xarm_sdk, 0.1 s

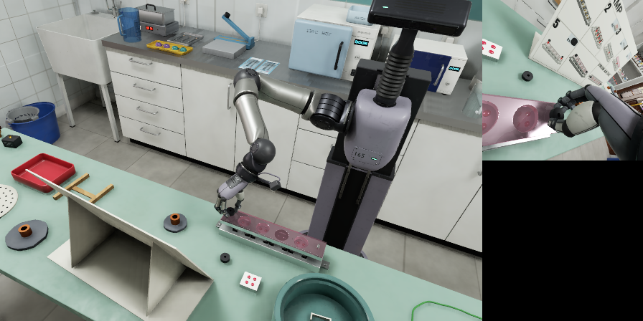R 473 -313 79, -1 1 -100, 77 -64 -2, 18, tips 13 23 105, 20 52 105, 5 54 105, -8 36 47. Base. Camera 1072 -45 765, -74 -30 -61, -42 91 5
arm.set_servo_cartesian([473.0, -313.4, 79.2, -179.1, 0.1, 50.5])
arm.set_gripper_position(185)
arm.move_thumb(13.5, 22.6, 104.6)
arm.move_index(20.5, 51.6, 105.1)
arm.move_middle(5.4, 53.9, 104.7)
arm.move_ring(-8.3, 36.1, 47.2)
base.move(0.0, 0.0, 0.0)

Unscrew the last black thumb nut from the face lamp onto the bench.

arm.set_servo_cartesian([472.6, -313.3, 79.2, -179.8, 0.0, 82.8])
arm.set_gripper_position(23)
arm.move_thumb(11.6, 42.1, 98.2)
arm.move_index(18.6, 42.5, 102.3)
arm.move_middle(4.7, 45.2, 101.3)
arm.move_ring(-8.3, 36.2, 47.2)
base.move(0.1, -0.1, 0.0)
